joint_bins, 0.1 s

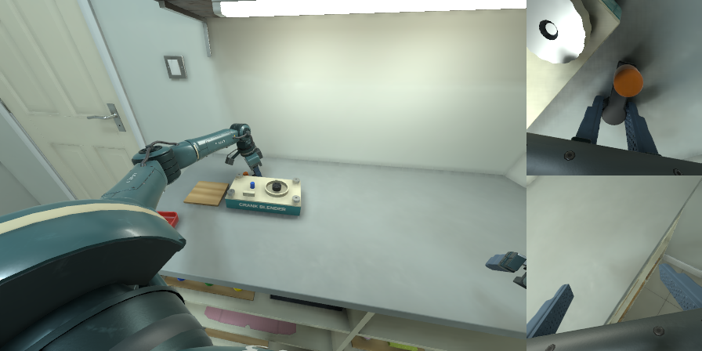R joints 92 52 -84 136 -129 99 -86, 451 -203 153, 69 -18 -70, -26 -96 -1, 110. L joints 74 57 -71 58 -90 74 -32, 582 469 17, 27 -16 -95, 50 87 -1, 27. Torso joints 332. Base. Head 39 34. Camera 99 55 439, 65 52 -56, 62 -78 0

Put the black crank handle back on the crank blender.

128 128 128 128 128 128 128 255 134 129 129 131 127 135 130 3 128 128 128 128 128 128
